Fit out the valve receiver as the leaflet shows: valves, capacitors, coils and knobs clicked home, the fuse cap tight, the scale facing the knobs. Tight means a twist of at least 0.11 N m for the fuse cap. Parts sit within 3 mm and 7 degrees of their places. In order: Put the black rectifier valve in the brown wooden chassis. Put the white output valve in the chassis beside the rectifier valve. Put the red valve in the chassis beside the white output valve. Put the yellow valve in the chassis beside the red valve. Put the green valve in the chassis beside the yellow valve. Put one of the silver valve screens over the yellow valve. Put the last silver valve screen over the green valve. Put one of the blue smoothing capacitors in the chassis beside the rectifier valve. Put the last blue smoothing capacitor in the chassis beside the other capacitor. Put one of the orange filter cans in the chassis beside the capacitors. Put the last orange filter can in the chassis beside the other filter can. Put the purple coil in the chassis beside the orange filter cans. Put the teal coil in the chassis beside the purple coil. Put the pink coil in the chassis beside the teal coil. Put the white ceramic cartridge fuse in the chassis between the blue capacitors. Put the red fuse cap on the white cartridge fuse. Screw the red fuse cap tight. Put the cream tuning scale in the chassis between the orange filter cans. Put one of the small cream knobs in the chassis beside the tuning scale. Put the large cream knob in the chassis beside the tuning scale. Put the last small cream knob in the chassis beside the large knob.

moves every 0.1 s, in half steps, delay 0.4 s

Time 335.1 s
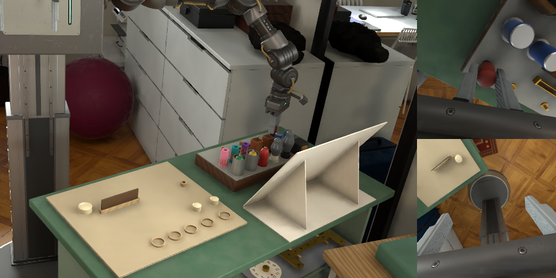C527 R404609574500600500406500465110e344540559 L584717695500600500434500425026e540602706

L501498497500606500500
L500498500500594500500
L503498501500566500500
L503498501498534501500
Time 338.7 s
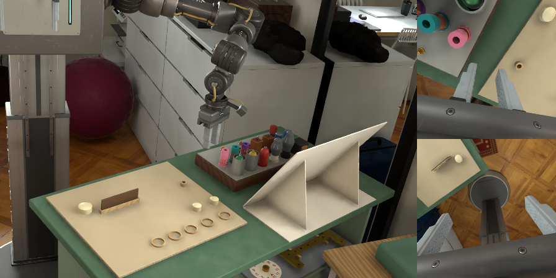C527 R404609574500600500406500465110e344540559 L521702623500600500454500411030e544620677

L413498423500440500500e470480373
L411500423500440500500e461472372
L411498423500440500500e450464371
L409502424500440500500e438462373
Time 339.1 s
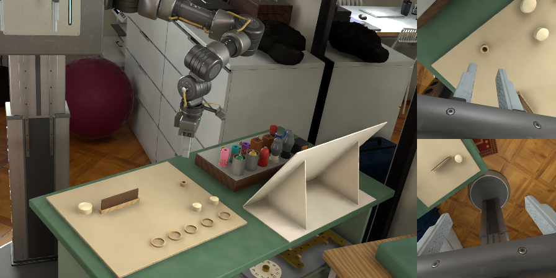C527 R404609574500600500406500465110e344540559 L503702607500600500495500400030e541620651

L410504426500440500500e430460381
L415510433500446500500e426468395
L426518441498458501500e433488418
L447528457498472501500e449510446
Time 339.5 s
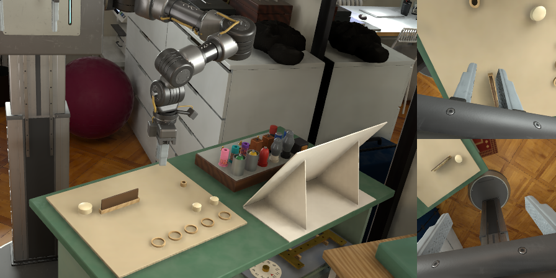C527 R404609574500600500406500465110e344540559 L485703592500600500536500407030e531613625

L468536475
L486536490
L495530498
L497520499
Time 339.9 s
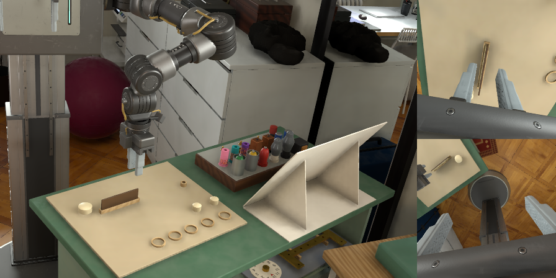C527 R404609574500600500406500465110e344540559 L470706579500600500563500422030e517610607

hold
L500502500
hold
hold
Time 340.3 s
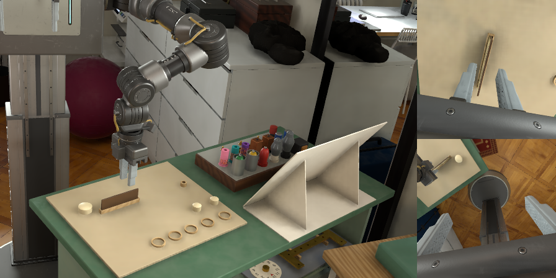C527 R404609574500600500406500465110e344540559 L468712578500600500564500423030e514615605

hold
hold
L495508498
L492518494
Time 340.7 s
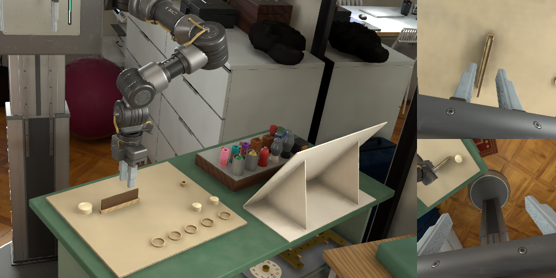C527 R404609574500600500406500465110e344540559 L468713578500600500564500423030e514615606

L491528493
L494534494
L494540496
L497542499
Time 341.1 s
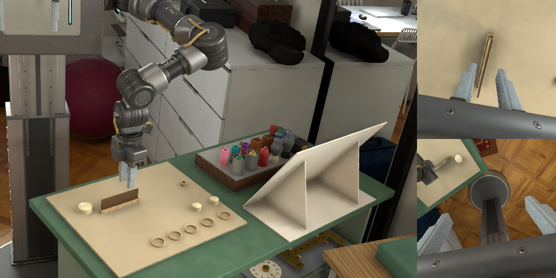C527 R404609574500600500406500465110e344540559 L467714578500600500564500423030e513617605

L500532500
L501522502
L500510500
hold
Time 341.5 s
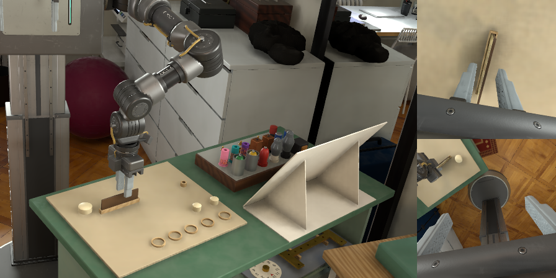C527 R404609574500600500406500465110e344540559 L466722577500600500564500423030e511622604

hold
L500500500500498500470
hold
hold
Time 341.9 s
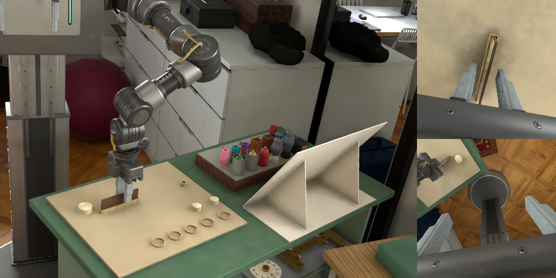C527 R404609574500600500406500465110e344540559 L466725577500600500564500423030e511624605

hold
hold
hold
hold
L500494500
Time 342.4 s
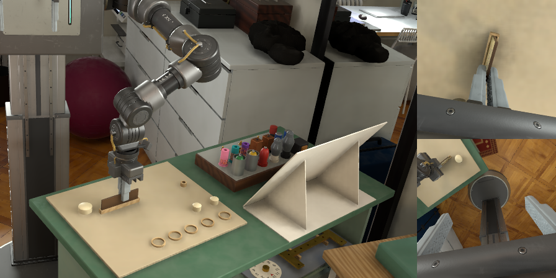C527 R404609574500600500406500465110e344540559 L466725577500600500565500424003e511625605

L500486500
L500474500
L500464500
L498458501
L498460501e505466496
L498470501
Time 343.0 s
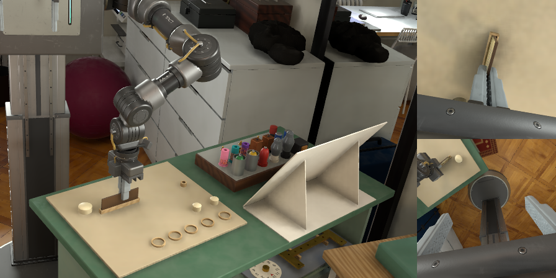C527 R404609574500600500406500465110e344540559 L466723577500600500564500424003e511623605

L500480500
hold
hold
hold
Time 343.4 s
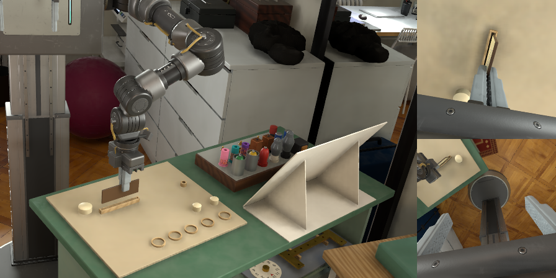C527 R404609574500600500406500465110e344540559 L466715577500600499565500424003e512617604

hold
hold
L501488502
L506476506
L523460522
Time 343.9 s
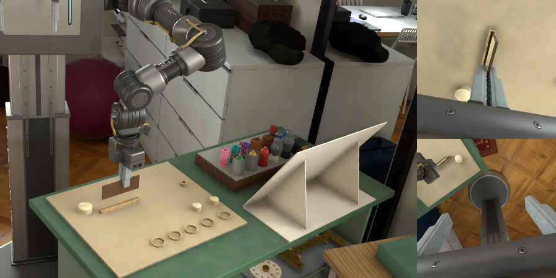C527 R404609574500600500406500465110e344540559 L466714577500600500565500424003e513616604

L539454539
L561454557
L574464571
L579474578
L581480579e564476596
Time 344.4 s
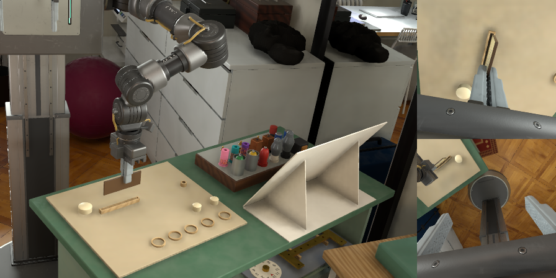C527 R404609574500600500406500465110e344540559 L469708579500600499564500424003e518611608

L581486579
L581490579
L582492581
L582494581
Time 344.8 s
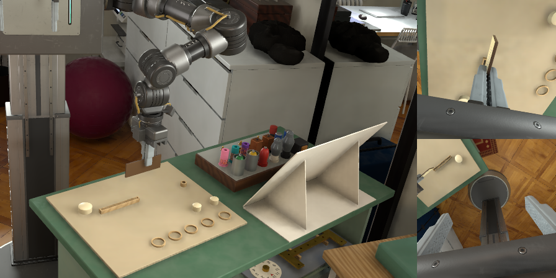C527 R404609574500600500406500465110e344540559 L484701594500600499564499424003e532606626

L584496581
L584498581
L584500581
L582500581502500499500
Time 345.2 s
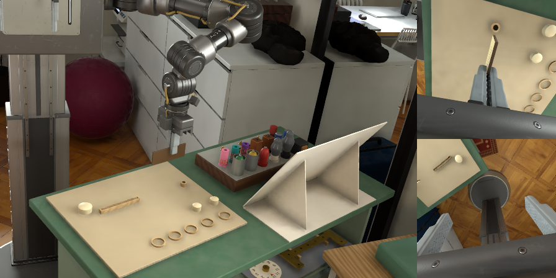C527 R404609574500600500406500465110e344540559 L501699609500600499564500424003e542605651

L581500579
L581500579
L582500581500500500500
L582500581
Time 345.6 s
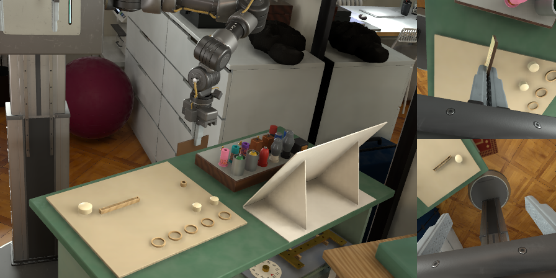C527 R404609574500600500406500465110e344540559 L518699626500600499564500424003e545605677

L581502579
L582506581e475506573
L581510579e473510563
L578514576
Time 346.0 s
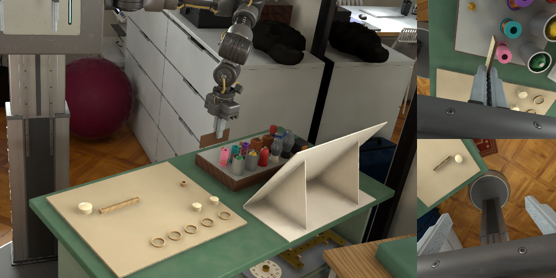C527 R404609574500600500406500465110e344540559 L535699642499600500564500423003e542605699

L570522564
L555530555
L535536534
L519540517
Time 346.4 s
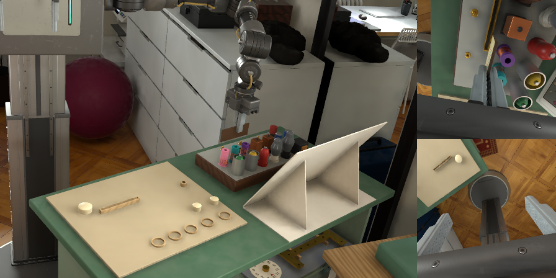C527 R404609574500600500406500465110e344540559 L552701658499600500564500423003e537606712

L506536506
L501526502
L497512499
hold
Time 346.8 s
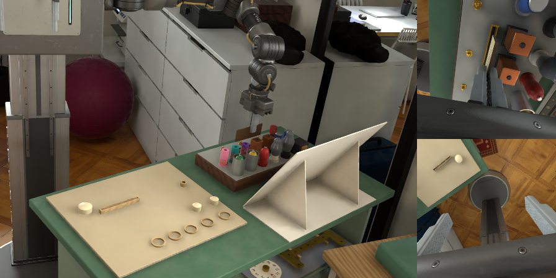C527 R404609574500600500406500465110e344540559 L562707668500600500564500423003e537606713

hold
hold
L500500500
L502502499
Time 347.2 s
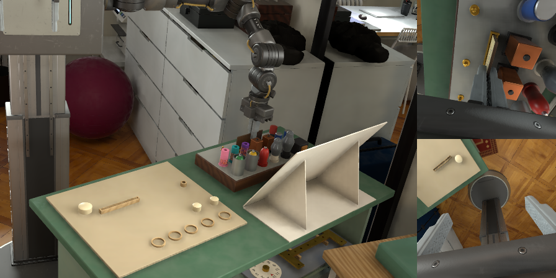C527 R404609574500600500406500465110e344540559 L563712668500600500564500423003e538606711

L502504499
L501506497
L500510500
L500508500
L498504501
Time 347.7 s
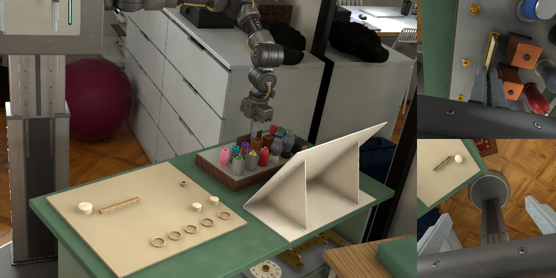C527 R404609574500600500406500465110e344540559 L563712668500600500564500423003e538606711

hold
hold
L500500500
hold
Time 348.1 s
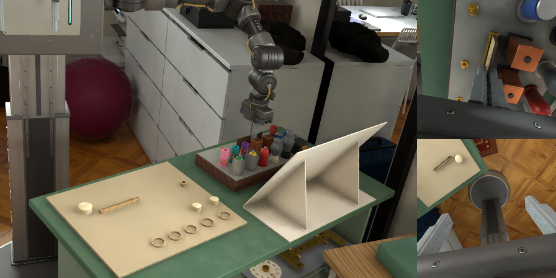C527 R404609574500600500406500465110e344540559 L563714668500600500564500423003e538607710

L500508500
L500516500500500500514
L500514500500500500507
hold
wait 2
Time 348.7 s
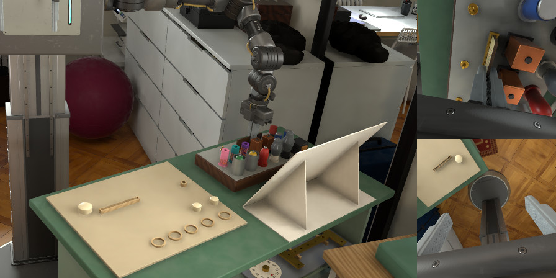C527 R404609574500600500406500465110e344540559 L563715668500600500564500423003e539607709

hold
L500498500
L500488500
L500476500
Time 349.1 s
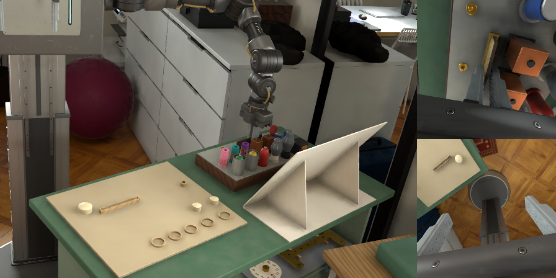C527 R404609574500600500406500465110e344540559 L563717668500600500564500423010e539607708

L497456499
L496440495
L491440480
L483450459500500500532
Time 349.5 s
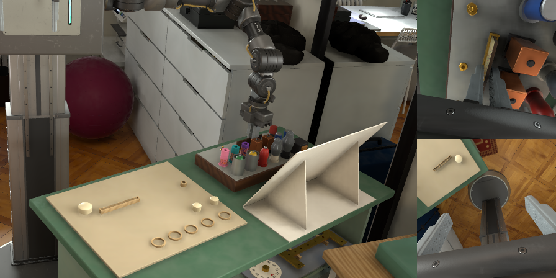C527 R404609574500600500406500465110e344540559 L563715668500600500564500423010e538607710

L473468431
L465482408
L461494397
L458498394
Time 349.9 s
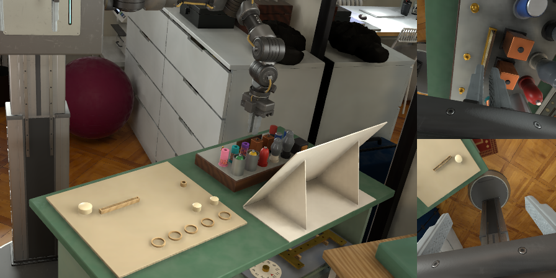C527 R404609574500600500406500465110e344540559 L562704665500600499564499423010e537606713

L456502395
L456502395e521494399
L458504394
L459506396
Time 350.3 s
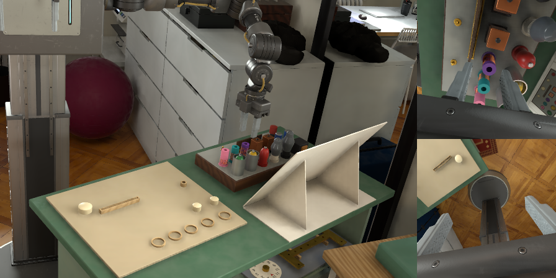C527 R404609574500600500406500465110e344540559 L555701647500600500564500423042e542605698

L458514394
L459518396
L459526398
L459534402e483516392
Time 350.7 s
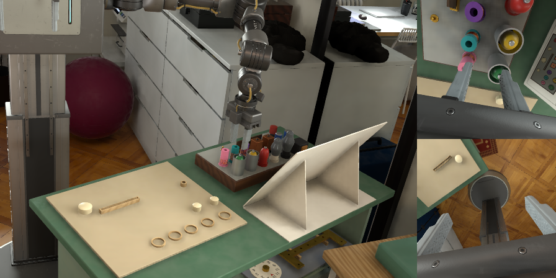C527 R404609574500600500406500465110e344540559 L546701626500600500564500423042e545605677

L465548413e478520402
L471558432
L483564457
L493558479
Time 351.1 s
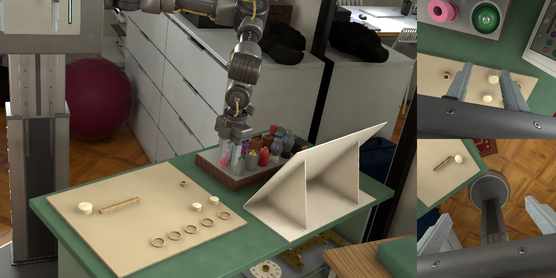C527 R404609574500600500406500465110e344540559 L537706605500600500564500423042e543608655

L498544494
L500528500
hold
L498504501
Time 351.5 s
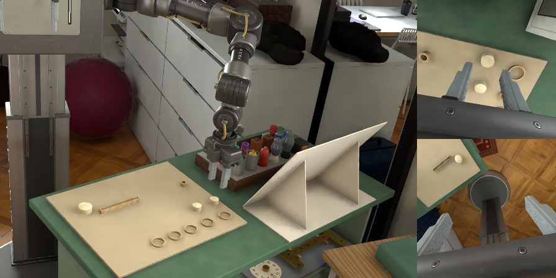C527 R404609574500600500406500465110e344540559 L532718592499600500564501423042e539615642

hold
L500500500
hold
L500504500
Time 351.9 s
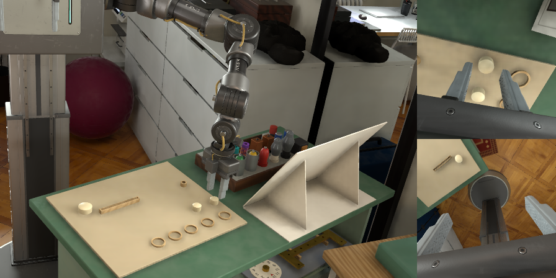C527 R404609574500600500406500465110e344540559 L532723592500600500564500423042e538617641

L500512500
L500522500
L499530498
L497532499
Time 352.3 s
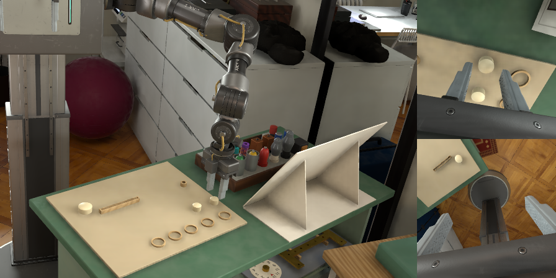C527 R404609574500600500406500465110e344540559 L532723592500600500564500423042e538617641

L500524500
L501512502
L500504500
hold
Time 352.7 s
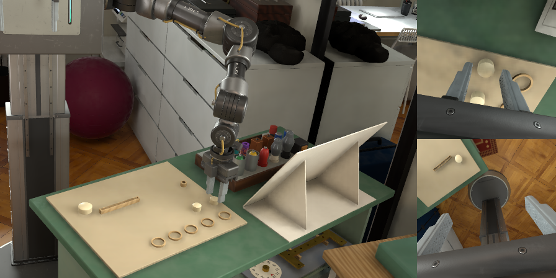C527 R404609574500600500406500465110e344540559 L532728592499600500564500423042e537621640

hold
L498500501500500500460
L498500501500500500460
L500500500500500500460
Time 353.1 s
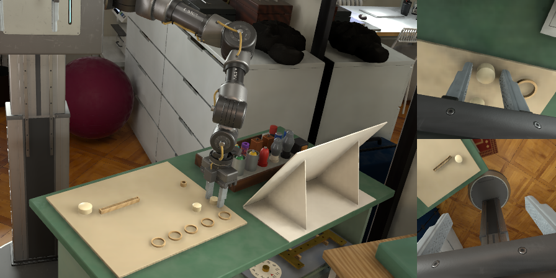C527 R404609574500600500406500465110e344540559 L532731592500600500564500423042e536622639

hold
hold
hold
L500496500
L500490500
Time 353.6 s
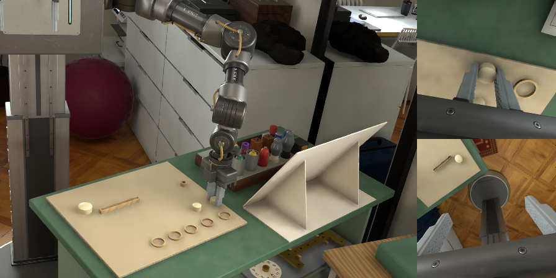C527 R404609574500600500406500465110e344540559 L532731592500600500564500423025e536622639

L500480500
L499470503
L499462503
L500458500
L500464500
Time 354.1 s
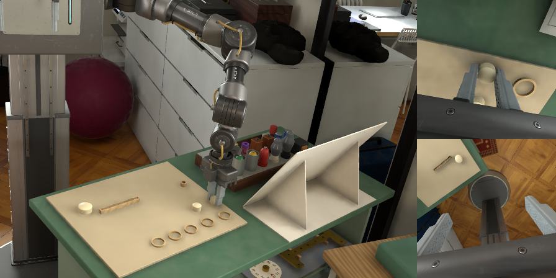C527 R404609574500600500406500465110e344540559 L532729592500600500564500423025e537621640

L499474498
L498486501
L500494500
hold
